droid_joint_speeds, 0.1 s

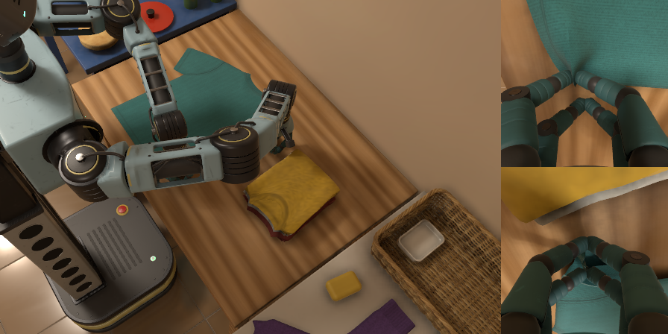R joints 96 32 -123 73 -78 64 51, 561 -232 36, 2 -4 -100, -97 23 -3, 0, tips 19 -1 131, 19 8 132, -19 10 127, -19 -5 126. L joints 86 -15 -110 88 -94 68 105, 284 -162 26, 0 -6 -100, 100 0 0, 0, tips 19 -2 128, 19 -18 129, -19 -4 132, -19 6 132. Torso joints 665. Base. Camera 37 -725 1128, 33 37 -87, 81 -59 6

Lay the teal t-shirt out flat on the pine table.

[0.16, -0.08, -0.02, 0.16, -0.11, 0.11, 0.14, 1.00, 0.000, 0.000, 0.000, 0.000, 0.000, 0.000, 0.000, 0.000, 0.000, 0.000, 0.000, 0.000, 0.09, 0.21, 0.04, 0.31, -0.09, -0.11, 0.11, 1.00, 0.000, 0.000, 0.000, 0.000, 0.000, 0.000, 0.000, 0.000, 0.000, 0.000, 0.000, 0.000, 0.000, 0.000, 0.000, 0.00]
